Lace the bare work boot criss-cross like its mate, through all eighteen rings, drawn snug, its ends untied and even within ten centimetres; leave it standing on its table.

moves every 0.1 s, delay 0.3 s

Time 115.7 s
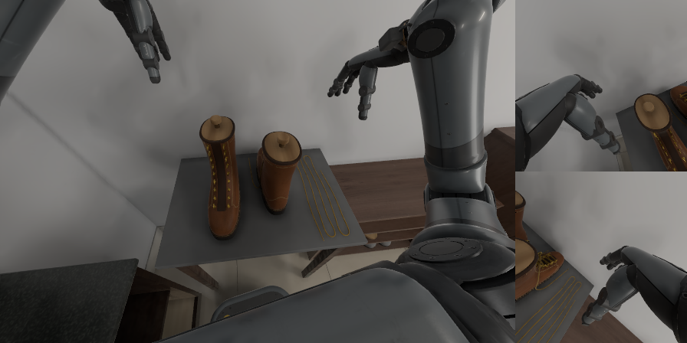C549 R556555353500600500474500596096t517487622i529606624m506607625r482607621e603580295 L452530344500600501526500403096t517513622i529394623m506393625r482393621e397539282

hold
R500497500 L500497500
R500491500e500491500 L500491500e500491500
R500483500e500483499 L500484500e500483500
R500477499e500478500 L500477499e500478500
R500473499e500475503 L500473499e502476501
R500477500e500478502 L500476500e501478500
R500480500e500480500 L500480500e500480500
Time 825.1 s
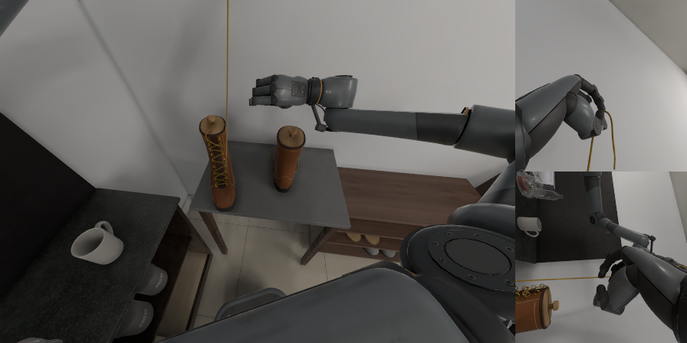C549 R499559363419537545442446439004t517532607i525561609m506544575r487540567e610541294 L493477366596518522497583445000t517461608i524450608m506456565r487458558e398530281

hold
L504507502
L509516505
L515527509
L520537512
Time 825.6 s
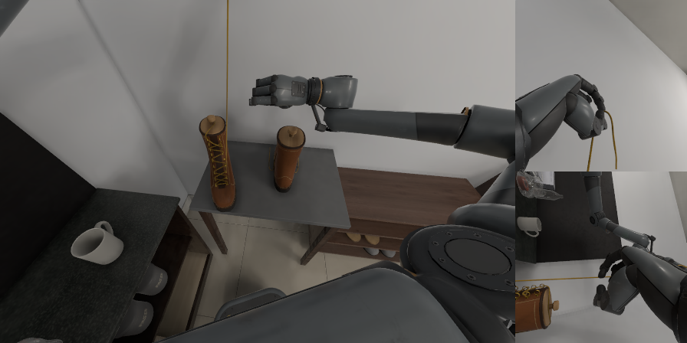C549 R499559363419537545442446439004t517532607i525561609m506544575r487540567e610541294 L493477366596518522497583445000t517461608i524450608m506456565r487458558e398530281

L521544514
L518546513
L509547510
L498549507e504546502
L488550504e501551496
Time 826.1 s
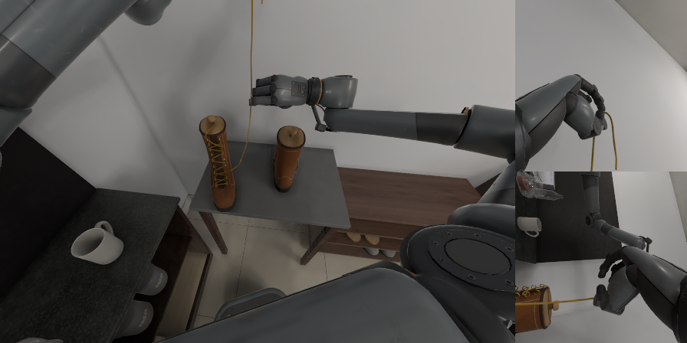C549 R499559363419537545442446439004t517532607i525561609m506544575r487540567e610541294 L501493372596518522497583445000t517461608i524450608m506456565r487458558e402540286

L482550503500501500500e502552492
L480550503e504551489
R499500501 L481550503e507548487
R497503501 L482550502e509545486
R494505502 L481548502e510539486
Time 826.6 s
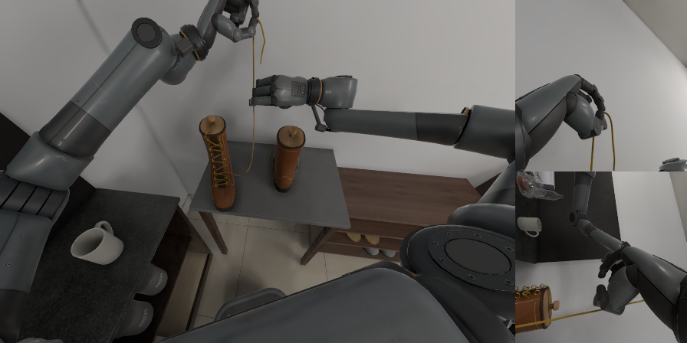C549 R499559363419537545442446439004t517532607i525561609m506544575r487540567e610541294 L499520376596518522497583445000t517461608i524450608m506456565r487458558e404565286

R491507504 L482543502e509531487
R489509506 L484536502e508523489
R488510506499500500500 L486527500e505516491
R488510506 L487520500e502511493
R489508505 L490515499e501508495
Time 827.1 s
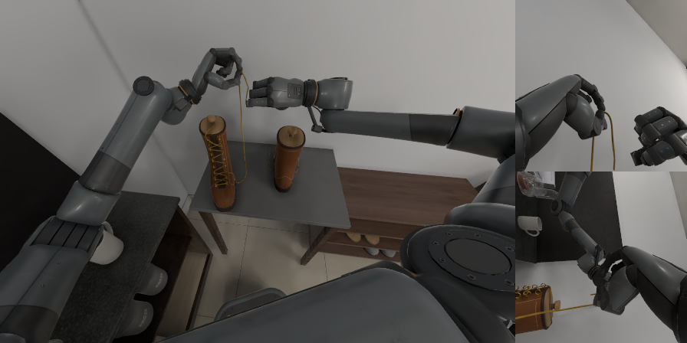C549 R497561364419537545442446439004t517532607i525561609m506544575r487540567e608542296 L489547377596518522497583445000t517461608i524450608m506456565r487458558e408588278

R491507504 L491512499e501506496
R494504503 L494508499e501504497
R497502501 L497504500e501502499
hold
hold
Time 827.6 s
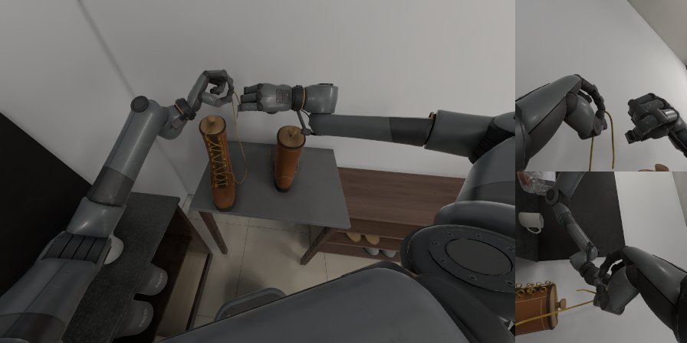C549 R491566367419537545442446439004t517532607i525561609m506544575r487540567e605547301 L482558377596518522496583445000t517461608i524450608m506456565r487458558e409594274

hold
hold
hold
hold
hold
